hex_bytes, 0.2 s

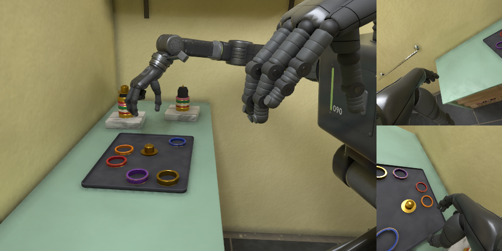R -130 287 885, 2 100 -3, -81 -1 -59, 65, tips 15 7 124, 23 87 126, 7 87 126, -10 40 66, -21 39 59. L 127 87 297, 0 100 0, 99 0 14, 96, tips 15 12 123, 21 -106 124, 4 -106 125, -13 -107 122, -28 -104 102. Base. Camera 1179, 1 36 93, 100 -2 0

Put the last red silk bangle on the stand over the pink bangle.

9269F388381180A77A5258008008008008008008008008008008008008008008007FE7FC802800800800000800800800800800800800800800800800800800800800800800800
